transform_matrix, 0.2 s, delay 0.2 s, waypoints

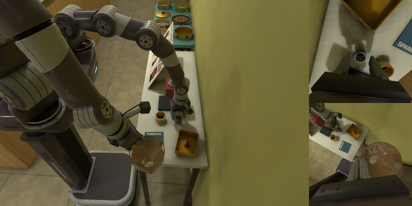R 359 -238 351, 36 27 -90, 58 -81 -1, 6. L 514 105 47, -1 1 -100, -96 -28 1, 54. Base. Camera 428 -558 862, -4 68 -73, 100 4 -3
right matrix: 0.731 0.582 0.356 0.359 0.518 -0.813 0.266 -0.238 0.444 -0.010 -0.896 0.351; gripper: 0.006
left matrix: 0.281 -0.960 -0.008 0.514 -0.960 -0.281 0.007 0.105 -0.009 0.006 -1.000 0.047; gripper: 0.054
base: 0.000 0.000 0.000

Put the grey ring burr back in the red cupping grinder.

right matrix: 0.731 0.582 0.356 0.359 0.518 -0.813 0.265 -0.238 0.444 -0.009 -0.896 0.351; gripper: 0.000
left matrix: 0.284 -0.959 -0.008 0.513 -0.959 -0.284 0.002 0.105 -0.004 0.007 -1.000 0.039; gripper: 0.053
